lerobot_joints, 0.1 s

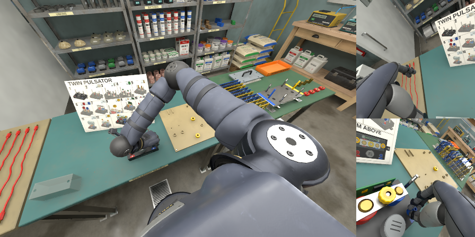R joints 89 12 -121 107 -106 101 -4, 421 -119 46, 3 -5 -100, 24 -97 6, 0, tips 14 41 125, 24 53 126, 7 56 125, -10 43 57, -22 42 51. L joints 77 50 -48 104 61 -97 41, 574 265 348, 0 0 -100, -100 0 0, 96, tips 15 12 123, 23 -105 124, 6 -106 125, -10 -40 67, -21 -38 63. Torso joints 717. Base. Head -39 51. Camera 109 -47 615, 49 -40 -78, -63 -78 0
{"right_j1.pos": 88.6, "right_j2.pos": 12.2, "right_j3.pos": -121.4, "right_j4.pos": 107.2, "right_j5.pos": -106.2, "right_j6.pos": 100.5, "right_j7.pos": -4.3, "right_grip.pos": 0, "right_thumb_x.pos": 14.4, "right_thumb_y.pos": 41.0, "right_thumb_z.pos": 124.6, "right_index_x.pos": 24.2, "right_index_y.pos": 52.9, "right_index_z.pos": 125.6, "right_middle_x.pos": 6.5, "right_middle_y.pos": 56.3, "right_middle_z.pos": 125.1, "right_ring_x.pos": -10.0, "right_ring_y.pos": 43.1, "right_ring_z.pos": 56.7, "right_little_x.pos": -21.9, "right_little_y.pos": 42.0, "right_little_z.pos": 51.0, "left_j1.pos": 77.1, "left_j2.pos": 50.1, "left_j3.pos": -47.6, "left_j4.pos": 104.4, "left_j5.pos": 61.3, "left_j6.pos": -97.0, "left_j7.pos": 40.9, "left_grip.pos": 100, "left_thumb_x.pos": 15.1, "left_thumb_y.pos": 12.1, "left_thumb_z.pos": 123.0, "left_index_x.pos": 23.2, "left_index_y.pos": -105.2, "left_index_z.pos": 124.4, "left_middle_x.pos": 5.9, "left_middle_y.pos": -106.0, "left_middle_z.pos": 125.3, "left_ring_x.pos": -10.0, "left_ring_y.pos": -39.9, "left_ring_z.pos": 67.1, "left_little_x.pos": -21.2, "left_little_y.pos": -38.1, "left_little_z.pos": 62.5, "t1.pos": 717.4, "forward.pos": 0.0, "left.pos": 0.0, "turn_left.pos": 0.0, "pan.pos": -38.9, "tilt.pos": 51.0}

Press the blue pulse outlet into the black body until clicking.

{"right_j1.pos": 88.7, "right_j2.pos": 12.3, "right_j3.pos": -121.4, "right_j4.pos": 107.2, "right_j5.pos": -106.2, "right_j6.pos": 100.5, "right_j7.pos": -4.4, "right_grip.pos": 6, "right_thumb_x.pos": 15.4, "right_thumb_y.pos": 34.0, "right_thumb_z.pos": 124.2, "right_index_x.pos": 24.7, "right_index_y.pos": 60.9, "right_index_z.pos": 125.6, "right_middle_x.pos": 6.5, "right_middle_y.pos": 62.8, "right_middle_z.pos": 125.1, "right_ring_x.pos": -10.0, "right_ring_y.pos": 40.1, "right_ring_z.pos": 60.7, "right_little_x.pos": -21.4, "right_little_y.pos": 40.5, "right_little_z.pos": 54.5, "left_j1.pos": 77.1, "left_j2.pos": 50.0, "left_j3.pos": -47.6, "left_j4.pos": 104.3, "left_j5.pos": 61.3, "left_j6.pos": -97.1, "left_j7.pos": 40.9, "left_grip.pos": 81, "left_thumb_x.pos": 15.2, "left_thumb_y.pos": -0.5, "left_thumb_z.pos": 124.2, "left_index_x.pos": 23.8, "left_index_y.pos": -90.2, "left_index_z.pos": 125.1, "left_middle_x.pos": 5.9, "left_middle_y.pos": -93.4, "left_middle_z.pos": 125.3, "left_ring_x.pos": -10.4, "left_ring_y.pos": -39.9, "left_ring_z.pos": 67.0, "left_little_x.pos": -20.6, "left_little_y.pos": -39.4, "left_little_z.pos": 59.3, "t1.pos": 717.2, "forward.pos": 0.0, "left.pos": 0.0, "turn_left.pos": 0.0, "pan.pos": -38.7, "tilt.pos": 50.9}
